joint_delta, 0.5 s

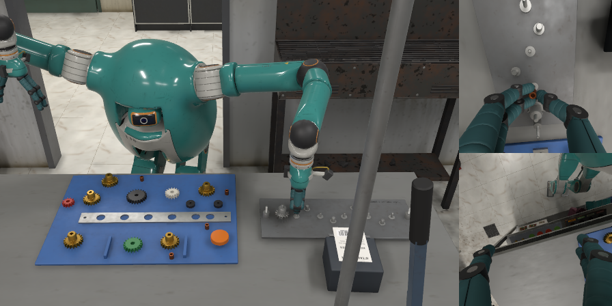R joints 137 111 -72 131 128 -108 -33, 301 -319 211, 0 0 -100, 0 100 0, 126, tips 0 -75 146, 12 74 147, -12 74 147. L joints 133 117 -113 96 -78 85 9, 402 562 52, 0 0 -100, 100 9 0, 0, tips 0 9 145, 12 -10 147, -12 -7 146. Torso joints 390. Base. Camera 1402 625 902, -80 -20 -56, -24 97 0

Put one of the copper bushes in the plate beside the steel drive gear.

Ri500500500m500500500 L484489490503495479508499t500499499i500502499m500501500
